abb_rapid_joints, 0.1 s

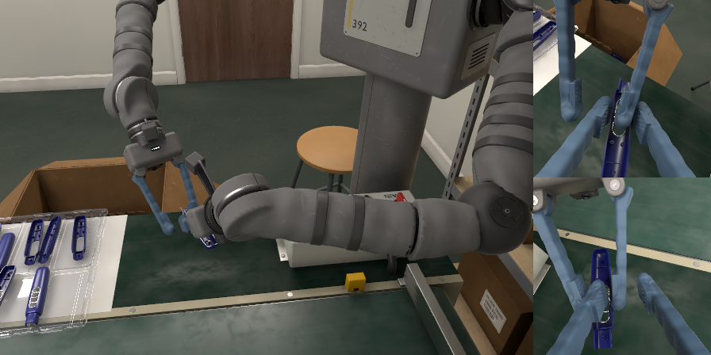R joints 81 46 -109 97 -69 35 -63, 540 -85 98, 12 70 -71, 99 -17 -1, 36. L joints 49 22 -62 83 -108 75 -79, 514 -76 91, -14 -75 -65, -98 18 0, 25. Camera 866 485 657, -56 -59 -58, -73 69 1
T_ROB_R: MoveAbsJ [81.4,46.4,-109.0,97.4,-69.5,34.5,-63.0], vmax, fine, tool0;
T_ROB_R: g_MoveTo 36.3;
T_ROB_L: MoveAbsJ [49.5,21.7,-61.9,82.7,-108.4,75.0,-79.4], vmax, fine, tool0;
T_ROB_L: g_MoveTo 25.2;

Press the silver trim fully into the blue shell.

T_ROB_R: MoveAbsJ [80.5,46.1,-108.9,96.9,-69.5,34.0,-63.4], vmax, fine, tool0;
T_ROB_L: g_MoveTo 0.4;
